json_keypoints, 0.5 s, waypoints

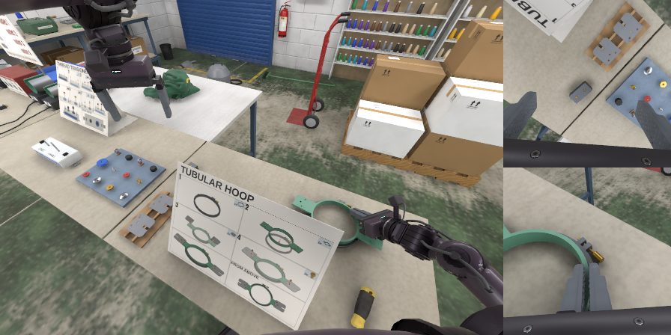R 436 -408 30, 78 17 -60, 20 -98 -3, 4. L 580 201 373, 0 0 -100, 0 100 0, 110. Base. Head -7 47. Camera 132 -10 626, 68 -8 -73, -12 -99 0
{"right": {"points": [342.4, -428.4, 102.5, 433.5, -395.9, 30.4, 438.2, -419.7, 29.8]}, "left": {"points": [580.7, 200.9, 492.9, 580.5, 266.0, 372.9, 580.5, 136.0, 372.8]}, "base": [0.0, 0.0, 0.000], "head": [-0.123, 0.812]}

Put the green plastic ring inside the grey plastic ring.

{"right": {"points": [340.0, -426.3, 106.5, 431.9, -398.3, 33.9, 435.3, -418.2, 33.3]}, "left": {"points": [582.1, 199.3, 492.8, 581.9, 264.6, 372.9, 581.8, 134.6, 372.7]}, "base": [0.1, 0.0, 0.000]}
